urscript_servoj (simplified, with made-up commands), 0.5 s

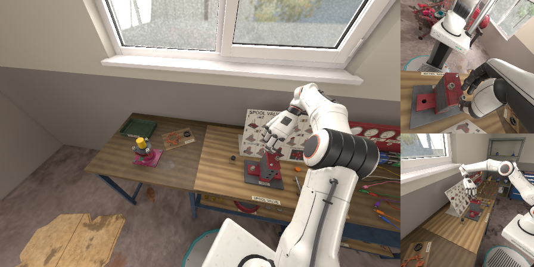R joints -10 45 59 -43 146 146, 590 136 234, -4 2 -100, -97 23 5, 26, tips 21 43 177, 34 90 178, 9 90 178, -14 57 93, -31 56 84. Torso joints 591. Base. Camera 8 203 807, 56 40 -73, 58 -82 0
servoj([-0.1774, 0.7838, 1.0384, -0.7425, 2.5522, 2.5420])
rq_move(206)
set_thumb([0.021, 0.043, 0.177])
set_index([0.034, 0.090, 0.178])
set_middle([0.009, 0.090, 0.178])
set_ring([-0.014, 0.057, 0.093])
set_little([-0.031, 0.056, 0.084])
set_torso([0.591])
set_base([0.000, 0.000, 0.0000])

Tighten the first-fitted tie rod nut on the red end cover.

servoj([-0.2519, 0.7941, 1.0250, -1.0904, 2.7157, 2.0905])
set_thumb([0.021, 0.043, 0.176])
set_index([0.034, 0.091, 0.178])
set_middle([0.009, 0.091, 0.178])
set_ring([-0.014, 0.058, 0.093])
set_little([-0.030, 0.056, 0.085])
set_base([0.000, 0.000, -0.0001])
